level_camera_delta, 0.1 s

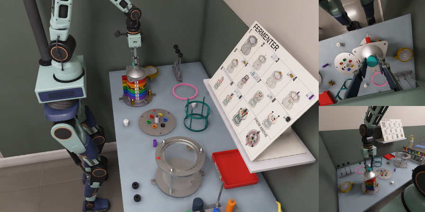R -128 831 1269, -1 100 0, -19 0 98, 34. Base. Camera 1065, 0 67 75, 100 0 0

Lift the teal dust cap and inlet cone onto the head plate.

R500496500500500500490 B500500500
